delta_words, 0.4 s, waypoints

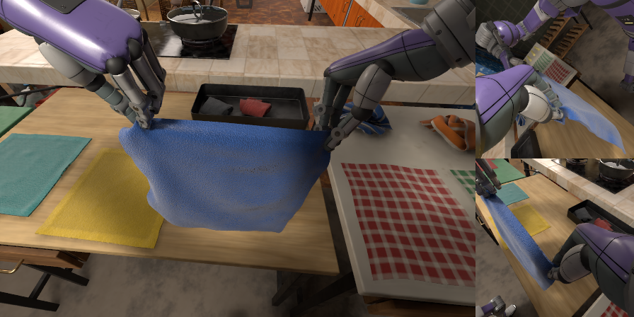R 118 193 206, -30 88 -38, -49 20 85, 0, tips 13 39 125, 18 52 126, 4 50 125, -13 47 122. L -119 153 206, 10 98 17, -95 4 30, 0, tips 17 -41 125, 21 -56 126, 3 -49 126, -13 -47 122. Base. Head 0 49. Camera 1306, 0 75 66, 100 0 0

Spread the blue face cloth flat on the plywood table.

R right 12 up 11 near 15 cw 1 tipright 6t505525490i501483493m501494497r500500500 L right 6 down 11 near 6 ccw 8 tipleft 1t501476490i499514495m502508496r500500500 B500500500
